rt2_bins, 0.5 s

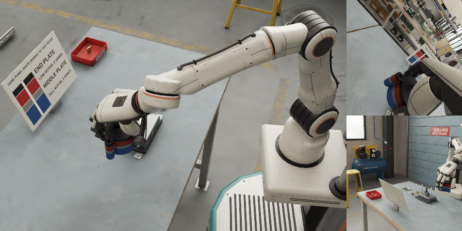R 651 193 167, -5 -20 -98, 96 -26 1, 77, tips 22 17 177, 34 115 178, 9 115 178, -14 61 80, -31 59 73. Base. Camera 479 975 1097, 2 -69 -72, -100 -7 4

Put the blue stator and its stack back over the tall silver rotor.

0 115 68 131 129 128 128 138 128 128 128 128 128 128 128 128 128 128 128 128 128 128 128 128 128 128
